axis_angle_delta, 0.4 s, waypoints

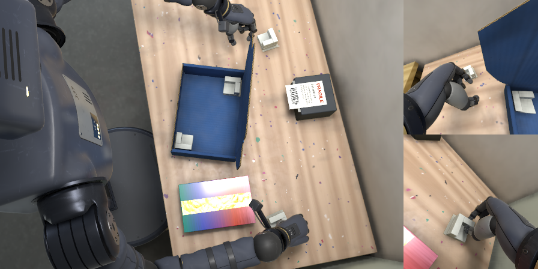R 502 -348 35, 0 0 -100, 100 6 0, 3, tips 15 34 124, 16 60 125, 7 45 62, -10 42 56, -22 42 51. L 561 216 95, -3 -30 -95, -100 0 3, 20, tips 15 -22 124, 15 -71 125, 6 -43 74, -10 -40 66, -22 -39 60. Base. Camera 259 -268 1266, 8 20 -98, 95 -32 1

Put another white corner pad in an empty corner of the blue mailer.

right position: 0.0 0.0 0.5; rotation: 0.86 0.49 0.14 0.1; gripper: 0.0; thumb: 0.1 1.3 -0.5; index: 0.2 -1.3 -0.5; middle: 0.0 0.0 0.0; ring: -0.1 0.0 0.0; little: 0.1 -0.1 0.1
left position: 11.7 1.9 -2.7; rotation: 0.93 -0.20 0.30 5.8; gripper: 2.0; thumb: 0.0 0.0 0.0; index: 0.0 0.0 0.0; middle: 0.0 0.0 0.0; ring: 0.0 -0.1 -0.1; little: 0.0 0.0 0.0
base: 0.0 0.0 0.0
